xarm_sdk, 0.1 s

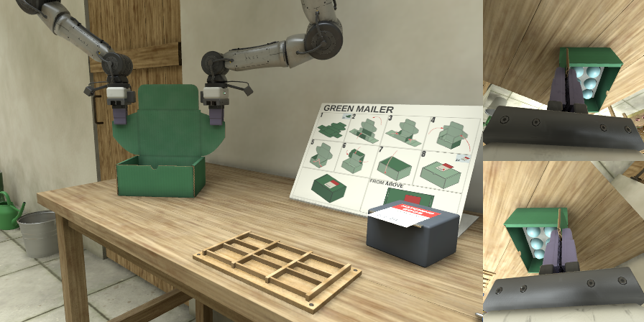R -114 -291 208, 1 0 -100, -96 -30 -1, 2. L -154 18 208, 1 0 -100, 100 -4 1, 2. Base. Camera 938 347 291, -96 -22 -18, -22 97 0
right.set_servo_cartesian([-114.0, -291.0, 208.3, -179.4, 0.1, -72.8])
right.set_gripper_position(21)
left.set_servo_cartesian([-153.6, 18.1, 208.1, 179.6, -0.2, 87.5])
left.set_gripper_position(21)
base.move(0.0, 0.0, 0.0)

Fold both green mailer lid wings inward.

right.set_servo_cartesian([-99.3, -283.5, 208.3, -179.5, -0.4, -55.8])
right.set_gripper_position(0)
left.set_servo_cartesian([-137.2, 13.7, 208.1, 179.6, -0.2, 70.5])
left.set_gripper_position(0)
base.move(-0.1, 0.0, 0.0)
